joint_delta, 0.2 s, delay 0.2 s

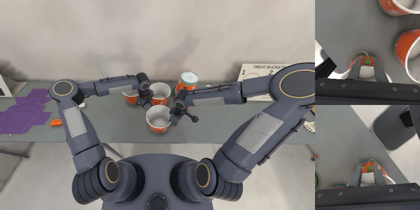R joints 10 31 37 123 -48 52 7, 348 -109 173, 0 1 -100, -81 58 0, 26. L joints 20 61 62 97 -71 80 -59, 470 73 165, 1 0 -100, 82 -57 1, 30. Torso joints 574. Base. Head 0 54. Camera 46 0 777, 58 0 -81, 0 -100 0

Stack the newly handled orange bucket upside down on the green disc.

R577443530468628510475500 L532442555667477436634510 B500500500 E500500
